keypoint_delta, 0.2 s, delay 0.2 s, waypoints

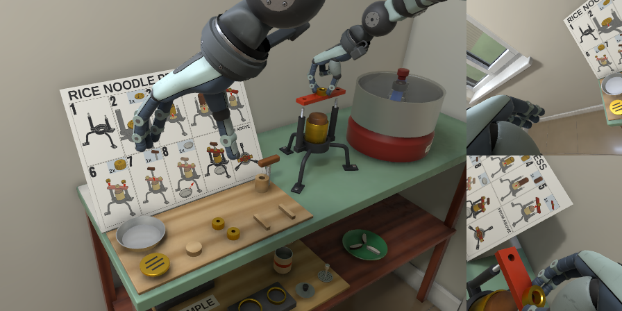R 219 363 915, -1 100 0, -80 -1 60, 20, tips 13 23 104, 20 55 105, 5 55 105, -8 35 47. L -43 227 401, 0 100 0, 95 0 -32, 81, tips 13 10 103, 18 -89 104, 3 -89 105, -11 -90 102. Base. Camera 582, 1 52 86, 100 -2 0

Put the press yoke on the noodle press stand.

R500516498487500512511500496t501512497i499493498m500495498r500499501 L500500500499500500499500500 B500500500
